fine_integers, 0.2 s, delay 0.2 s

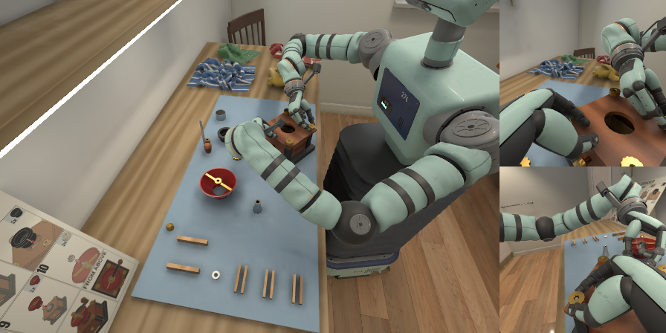R 356 -8 114, -57 55 -61, 70 71 -1, 5, tips 10 27 104, 14 53 106, 6 37 53. L 475 12 111, -68 -27 -68, -34 94 -3, 4, tips 15 -30 103, 15 -56 106, 5 -37 59. Camera 598 555 594, -6 -65 -76, -100 9 0
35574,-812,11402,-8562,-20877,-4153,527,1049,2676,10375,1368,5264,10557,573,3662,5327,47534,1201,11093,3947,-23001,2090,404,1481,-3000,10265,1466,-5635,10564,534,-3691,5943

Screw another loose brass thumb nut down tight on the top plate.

35717,-794,11364,-8590,-20864,-4186,765,1040,2483,10378,1364,5381,10567,574,3742,5260,47224,1379,9919,4014,-23036,1746,0,1350,-2973,10275,1381,-4637,10381,529,-3689,6014
